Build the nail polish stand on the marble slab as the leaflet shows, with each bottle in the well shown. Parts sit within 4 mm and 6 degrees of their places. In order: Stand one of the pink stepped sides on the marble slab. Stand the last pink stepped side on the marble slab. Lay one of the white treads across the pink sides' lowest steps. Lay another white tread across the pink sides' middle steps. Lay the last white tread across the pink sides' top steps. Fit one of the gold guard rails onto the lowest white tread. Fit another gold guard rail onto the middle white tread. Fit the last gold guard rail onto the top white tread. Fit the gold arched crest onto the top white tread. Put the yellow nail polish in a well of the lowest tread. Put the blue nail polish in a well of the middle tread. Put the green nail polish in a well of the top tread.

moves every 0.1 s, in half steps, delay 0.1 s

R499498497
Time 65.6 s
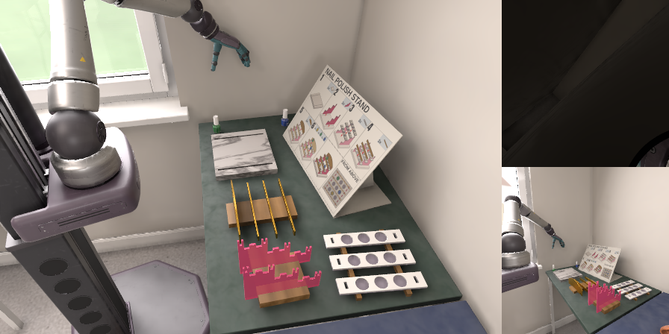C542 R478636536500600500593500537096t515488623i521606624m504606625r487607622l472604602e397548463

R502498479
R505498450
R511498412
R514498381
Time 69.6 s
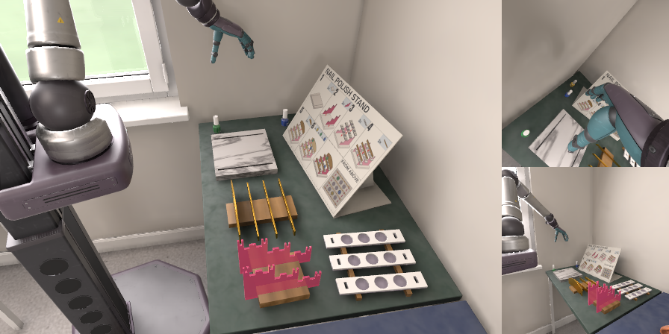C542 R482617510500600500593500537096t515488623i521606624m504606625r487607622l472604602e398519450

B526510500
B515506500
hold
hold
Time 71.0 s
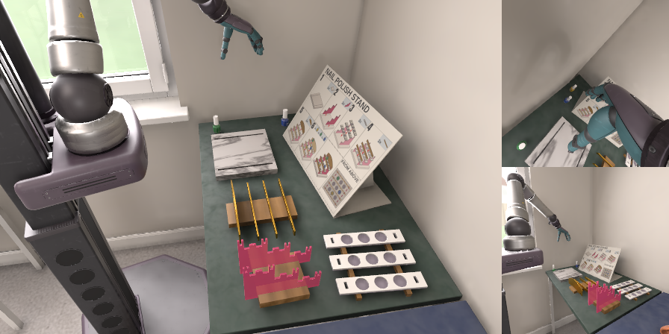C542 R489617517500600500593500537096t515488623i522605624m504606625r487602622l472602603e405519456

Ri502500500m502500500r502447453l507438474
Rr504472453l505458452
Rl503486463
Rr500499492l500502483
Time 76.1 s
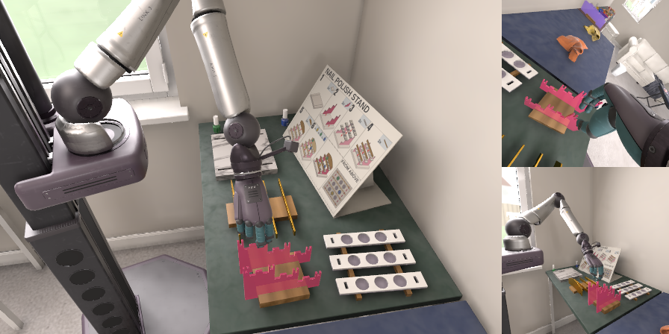C542 R500658368500600500518500402020t515529624i524564626m506564625r490540566l479539560e468542449

R498554499498500499500
R498558499
R497552497
R497542497500500500500
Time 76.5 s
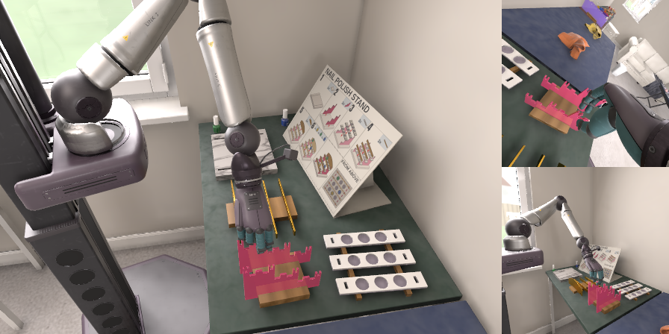C542 R500666368500600500518500402020t515529624i524564626m506564625r490540566l479539560e473549449

R499526497
hold
hold
R498500499t500505500i500493499m500495500
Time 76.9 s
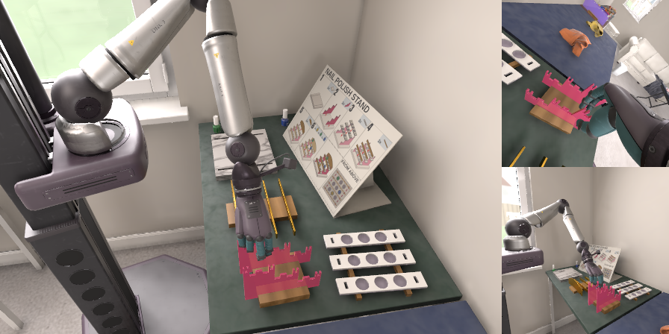C542 R500671368500600500518500402020t515529624i524564626m506564625r490540566l479539560e475551448

hold
Rt500505500i500494500m500495500
Rt500505500i500496500m500495500
Rt500504500i500495500m500495500
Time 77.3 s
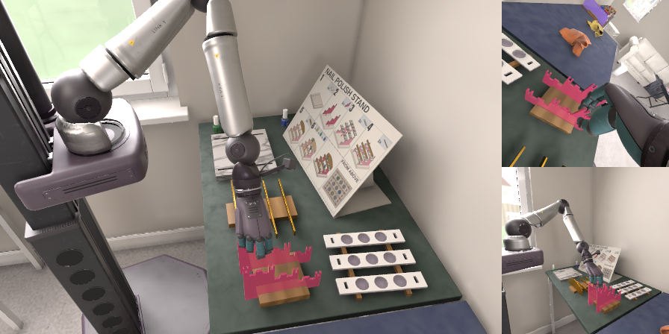C542 R500671368500600500518500402008t515534624i524557626m506558625r490540566l479539560e475551448

Rt500504500i500495500m500495500
Ri500498500m500495500
Rt500505498i499498499m500499499r500500499l500500499
Rt501511496i498496498m500497497r500500497l500500497
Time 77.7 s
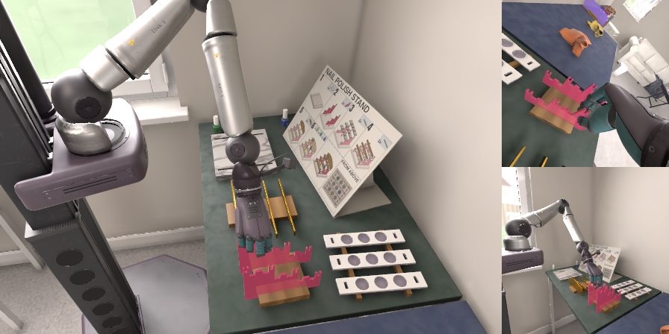C542 R500671368500600500518500402002t515536625i524553626m506553626r490540566l479539560e475551448

Rt502515494i498494497m500495496l501500497
Rr500500497
Ri499492497m499494497r500500497l501501497
hold
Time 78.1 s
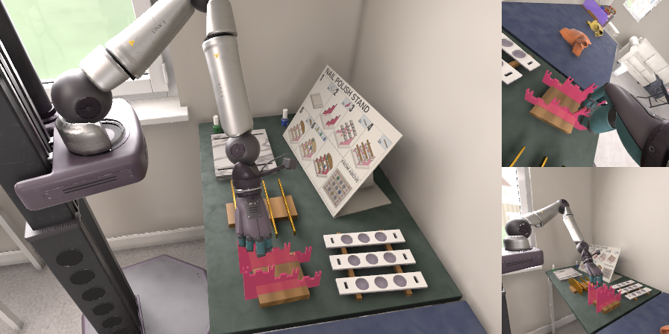C542 R500671368500600500518500402000t515539624i523554625m507554625r490540563l479539557e475551448

Rr500500497l500500498
Ri498493497r500501497l500500498
hold
Rr500501497l500501498
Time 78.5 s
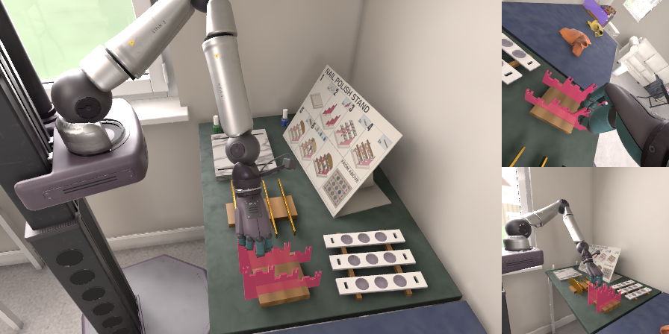C542 R500671368500600500518500402000t515538624i524553625m506554625r490541559l479540553e475552448

R498496499
R498486499
R498474499t501513496r500501499l500501499
R498460499
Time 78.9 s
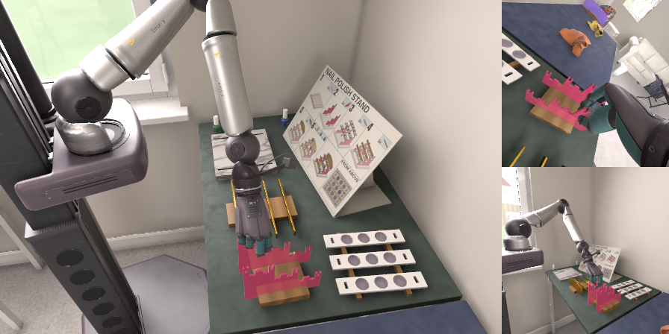C542 R500669368500600500518500402000t515538624i524553625m506554625r490541557l478541552e474550449

R499448502500498500500
R498440516500490500500
R496438537500476500500
R493444568500456500500
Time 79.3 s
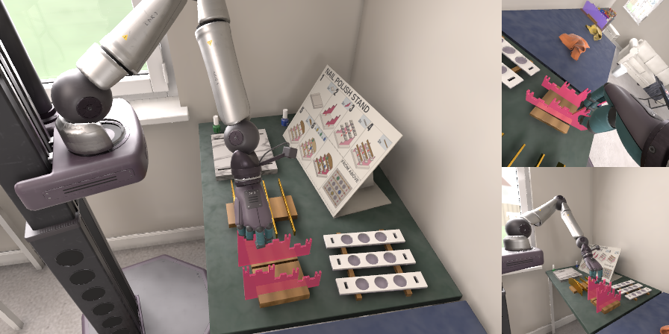C542 R500662369500600500520500402000t515538624i524553625m506554625r490542556l478542551e470546449

R494452592500436500500
R493464611500424500500
R492472619501418498500
R492480624501416498500
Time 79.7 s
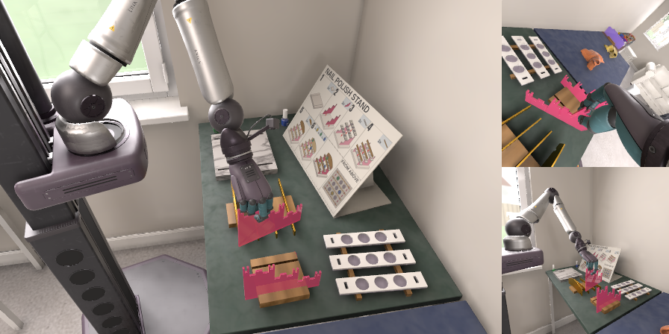C542 R499654386500600499556499417000t515538624i524553625m506554625r490542556l478542551e454532452

R492482626501416498500
R492486626501416498500
R492488626501416498500e449460482
R492490626503416499500e459466478
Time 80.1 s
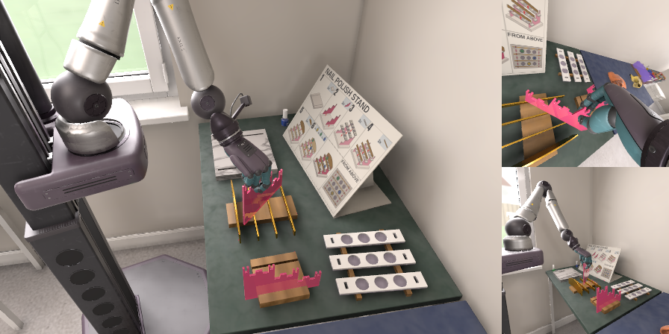C542 R498652406501600499587499450000t515538624i524553625m506554625r490542556l478542551e444524450

R492492626502414501500
R492494626502414501500
R492494626503414499500
R492496624503416499500
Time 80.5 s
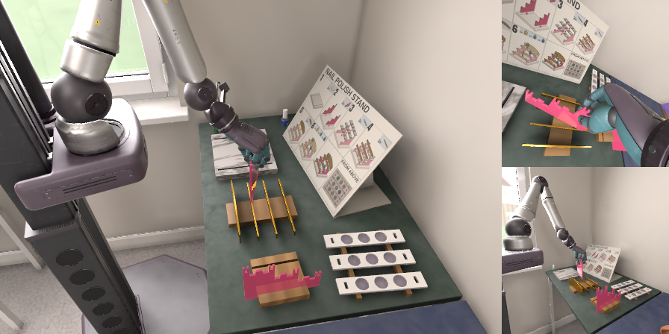C542 R497651426501600500600499495000t515538624i524553625m506554625r490542556l478542551e440520447

R492496624503416499500
R492498624503416499500
R492500624502416501500
R492502624502416501500e524502484
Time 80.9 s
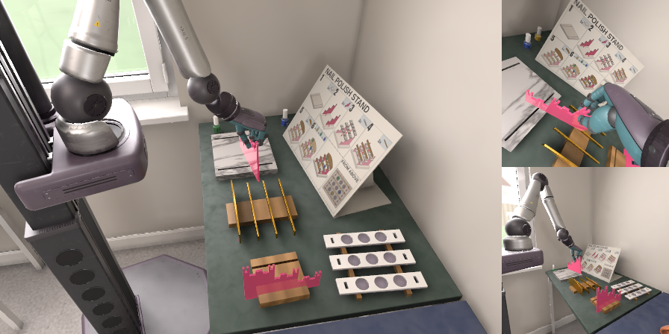C542 R496651446501600501592499540000t515538624i524553625m506554625r490542556l478542551e441518443

R492502624502416501500e529508488
R493504622502416501500e535514492
R495506623502416501500e540518496
R495508623504416501500e542526503
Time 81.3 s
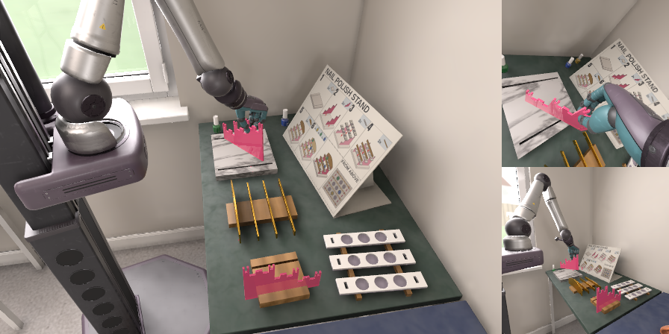C542 R495652466500600501564499577000t515538624i524553625m506554625r490542556l478542551e445520441

R495508623504416501500e541532516
R493512622502416501500
R493514622502416501500
R491518621502416501500i498492497m500495498r499501499
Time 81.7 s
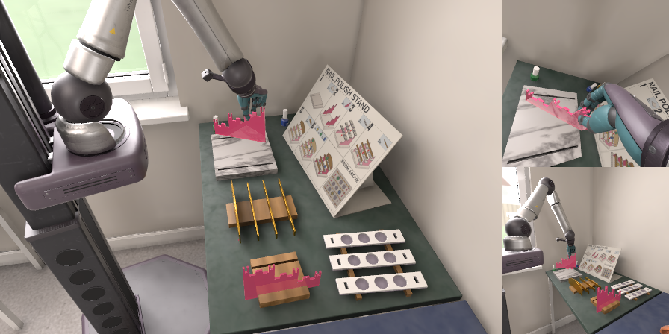C542 R494654486499600502523498597000t515538624i524553625m506554625r490542556l478542551e451525445

R493522616502420501500
R492528596502442501500
R495530573500466500500
R496524543
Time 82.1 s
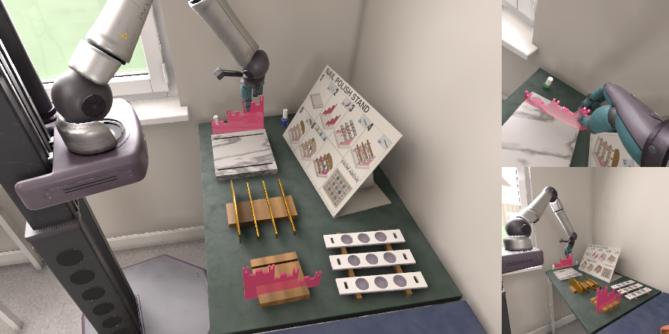C542 R493657502498600502490498599000t515538624i524553625m506554625r490543556l478542551e455532452

R498514523
hold
R499500502
hold
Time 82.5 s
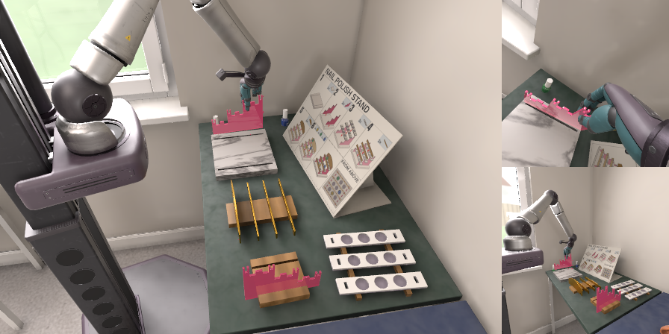C542 R493660506498600502486498599000t515538624i524553625m506554625r490543556l478542551e457537456

hold
hold
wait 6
R501506496500502504500
R505514498500504506500
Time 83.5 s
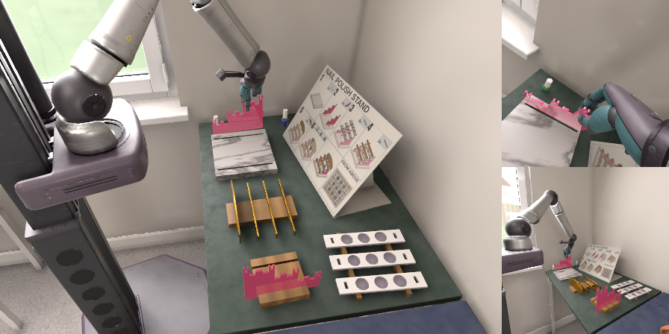C542 R493660506498600502486498599000t515538624i524553625m506554625r490543556l478542551e457537456

R508520497500506511500
R506520496
R503518497500504506500
R501516498
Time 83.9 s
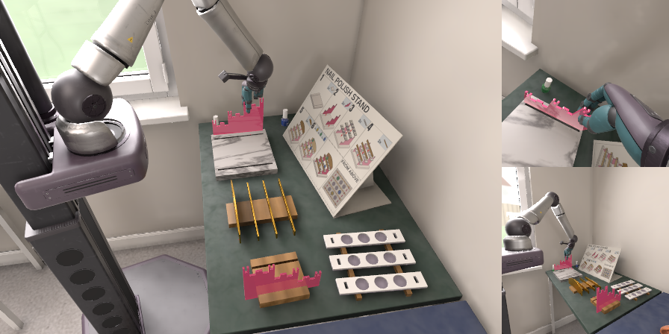C542 R494663506493600502489497599000t515538624i524553625m506554625r490543556l478542551e459540457

R499514497
R499512497
R499512497
R501510498
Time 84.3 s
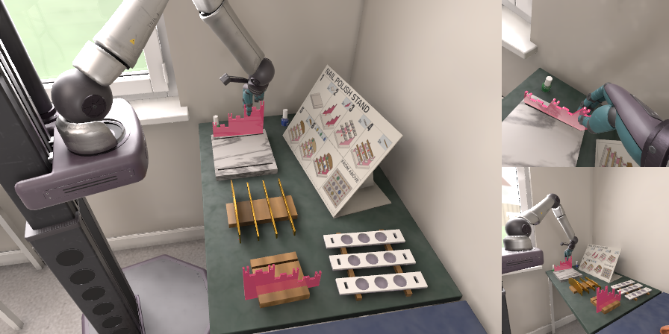C542 R494666506492600502490498599000t515538624i524553625m506554625r490543556l478542551e460542457

R503506499
hold
R504498500
hold
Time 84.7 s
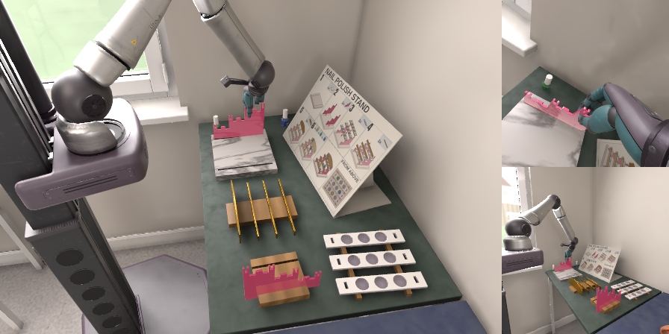C542 R494667506492600502489498599000t515538624i524553625m506554625r490543556l478542551e461543458

R501500498501500498500
R495502496501500496500
R491504496501500492500
R491504496501500492500
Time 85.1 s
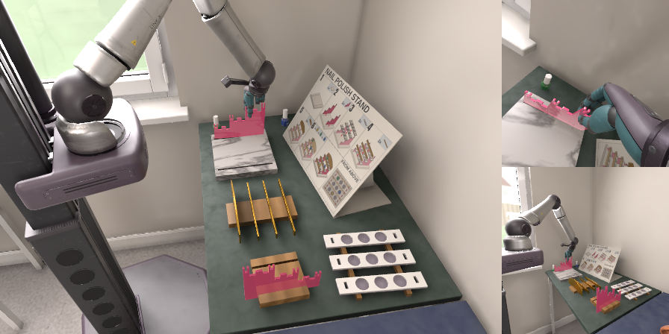C542 R494667506493600502489498599000t515538624i524553625m506554625r490543556l478542551e461543458

R491506496
R495510496501500496500
R497512497
R497512497
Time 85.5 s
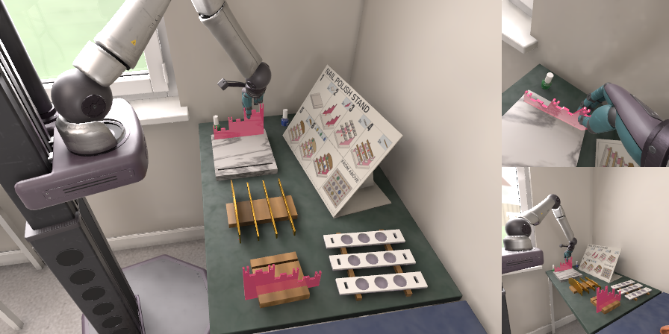C542 R493669506497600502489498599000t515538624i524553625m506554625r490543556l478542551e461542457

R498508499
hold
R499500497
hold
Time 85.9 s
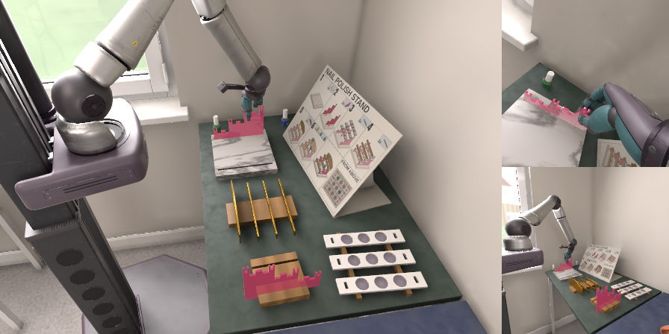C542 R493670506497600503489497599000t515538624i524553625m506554625r490543556l478542551e462544458

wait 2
Rt502510497i499494498m500496498
Rt500503499i500498499m500499499
Rt500499500i500501500m500501500
Rt500497500i500503500m500503500
Rt500495500i500505500m500505500
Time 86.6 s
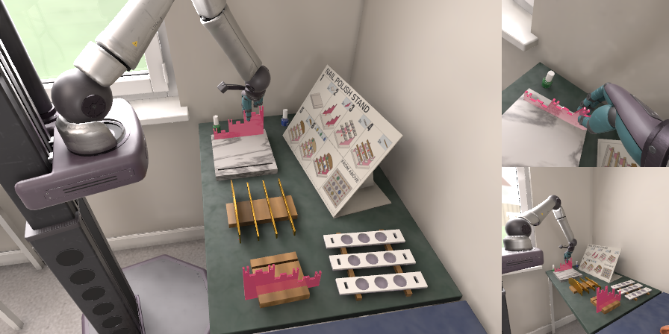C542 R493671506497600503489497599003t515537624i524555625m506555625r490543556l478542551e462544458

Rt500492500i500510500m500509500r500498504l501498502
Rt500494500i499508500m500507500r500499503l500499503
Rt500497500r500499506l501498506
Ri500501500r500499504
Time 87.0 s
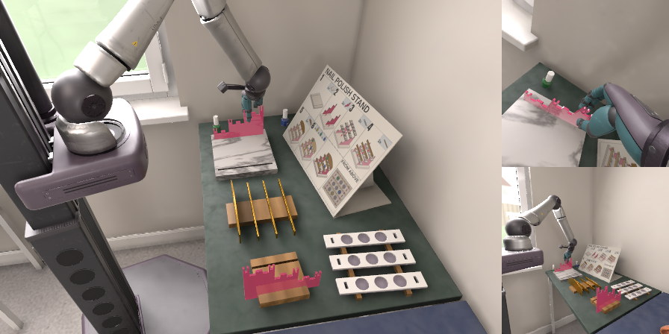C542 R493670506497600503489497599019t515529624i524564625m506564625r490541559l478540554e462544458

Rl500500503
Rr500500502l500500502
Rr500500502
Rr500500502
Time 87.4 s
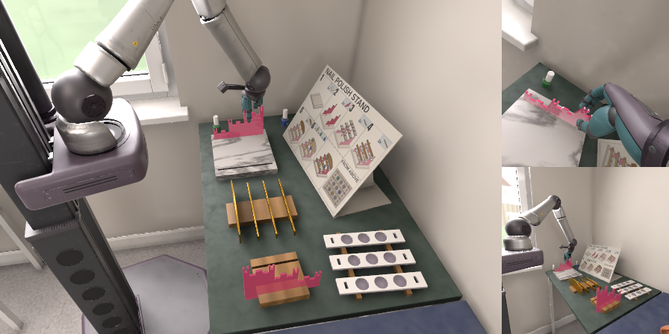C542 R493670506497600503489497599020t515529624i524564625m507564625r490540563l478539558e462544458

Rr500500502l501500501
Rr500500502
hold
hold
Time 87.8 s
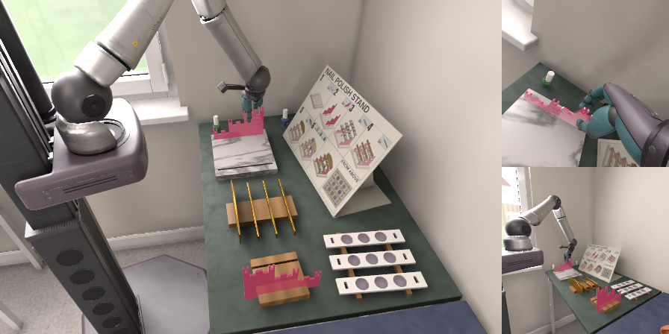C542 R493670506497600503489497599020t515529624i524564625m507564625r490540566l479539559e462544458

hold
R499482497
R499462497
R499438497
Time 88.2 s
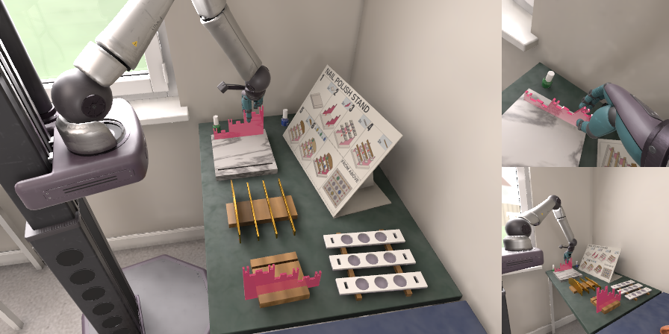C542 R493670506497600502489497599020t515529624i524564625m507564625r490540566l479539559e461542457

R498422493500502500500
R499424474500510500500
R503434449500522500500
R503450415500542500500
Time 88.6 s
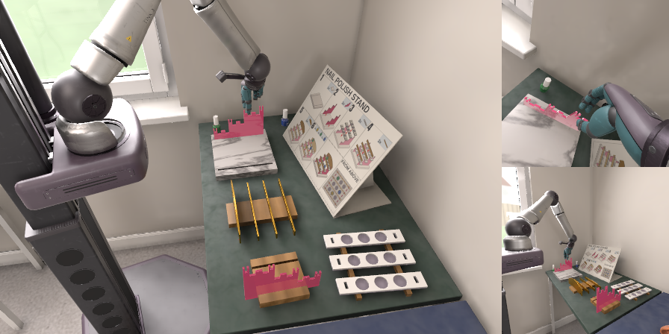C542 R493660505497600503491497600020t515529624i524564625m507564625r490540566l479539559e457536455

R508460387498560499500
R507470367498574499500
R508476359497582501500
R505484356497584501500
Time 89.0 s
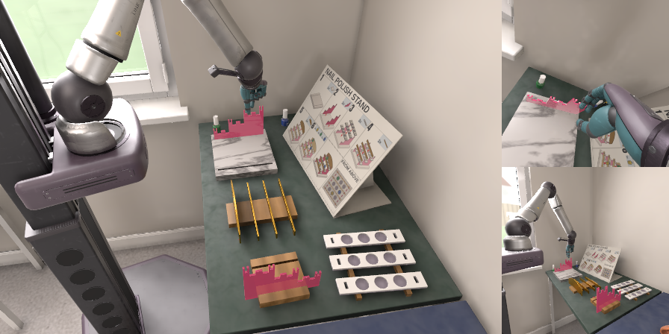C542 R495652488499600503524497597020t515529624i524564625m507564625r490540566l479539559e451524443

R505486356497584501500
R506490354498584499500
R506490354498584499500
R508492355498584499500e470482495
